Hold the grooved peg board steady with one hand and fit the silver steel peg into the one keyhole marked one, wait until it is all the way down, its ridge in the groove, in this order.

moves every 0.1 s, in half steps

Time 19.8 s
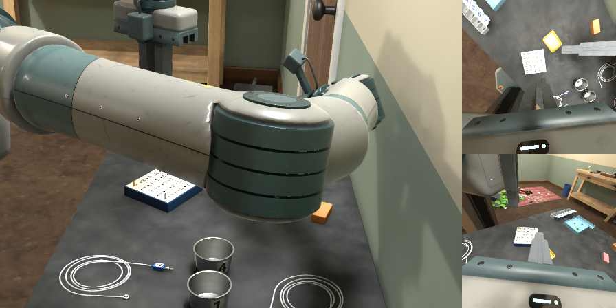C525 R498606486433547557565500576000e508558372 L471595482500600500584500445014e438520560

hold
hold
hold
hold
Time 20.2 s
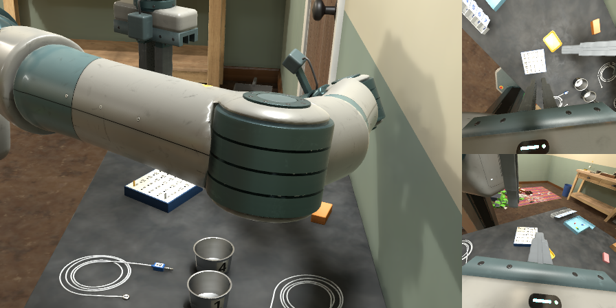C525 R498606486433547557565500576000e508558372 L471595482500600500584500445014e438520560

hold
hold
hold
hold
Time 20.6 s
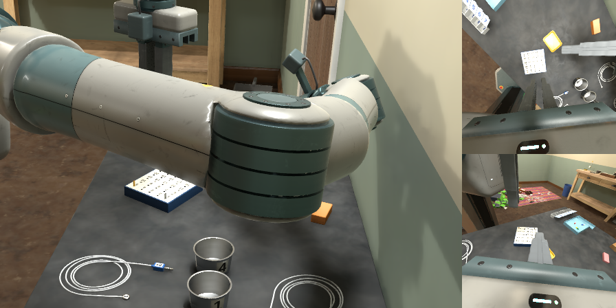C525 R498606486433547557565500576000e508558372 L471595482500600500584500445014e438520560

hold
hold
hold
hold
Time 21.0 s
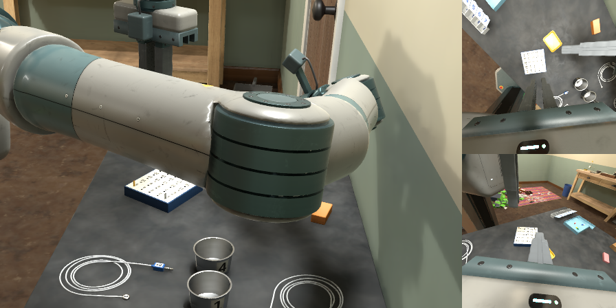C525 R498606486433547557565500576000e508558372 L471595482500600500584500445014e438520560

done
